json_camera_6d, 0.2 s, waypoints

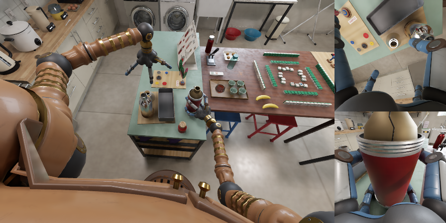R 207 -81 1081, -42 -69 58, 69 17 71, 145, tips 0 -85 179, 78 4 179, 5 80 179, -81 -4 179. L -122 -264 921, -5 43 90, 24 88 -41, 129, tips 0 80 179, 146 0 157, 0 -69 179, -146 0 158. Base. Head 16 59. Camera 980, 0 -51 -86
{"right": {"position": [0.207, -0.081, 1.081], "rotation": [0.591, -0.699, -0.402, 0.686, 0.173, 0.707], "gripper": 0.145, "thumb": [0.000, -0.085, 0.179], "index": [0.078, 0.004, 0.179], "middle": [0.005, 0.080, 0.179], "ring": [-0.081, -0.004, 0.179]}, "left": {"position": [-0.122, -0.264, 0.921], "rotation": [0.970, -0.193, 0.147, 0.237, 0.880, -0.410], "gripper": 0.129, "thumb": [0.000, 0.080, 0.179], "index": [0.146, 0.000, 0.157], "middle": [0.000, -0.069, 0.179], "ring": [-0.146, 0.000, 0.158]}, "base": [0.000, 0.000, 0.000], "head": [0.287, 1.036]}

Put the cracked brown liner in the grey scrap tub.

{"right": {"position": [0.207, -0.081, 1.081], "rotation": [0.594, -0.694, -0.407, 0.684, 0.168, 0.710], "gripper": 0.130, "thumb": [0.002, -0.068, 0.180], "index": [0.052, -0.015, 0.176], "middle": [-0.015, 0.054, 0.176], "ring": [-0.055, 0.015, 0.176]}, "left": {"position": [-0.101, -0.272, 0.898], "rotation": [0.995, -0.051, 0.085, 0.081, 0.910, -0.406], "gripper": 0.111, "thumb": [0.000, 0.071, 0.179], "index": [0.146, 0.000, 0.157], "middle": [0.000, -0.057, 0.179], "ring": [-0.146, 0.000, 0.158]}, "base": [0.000, 0.000, 0.000], "head": [0.287, 1.036]}
